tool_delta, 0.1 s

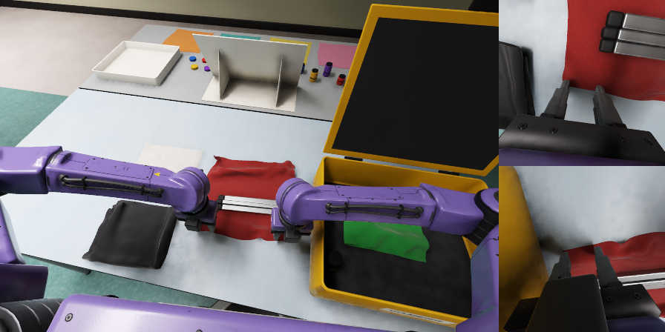R 101 610 201, 0 100 0, -100 0 7, 42. L -129 609 228, 0 100 0, 99 0 -16, 41. Base. Head 6 54. Camera 643, 0 81 58, 100 0 0

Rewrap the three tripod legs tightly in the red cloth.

R500500511500500499500 L500500513500500501500 B500500500
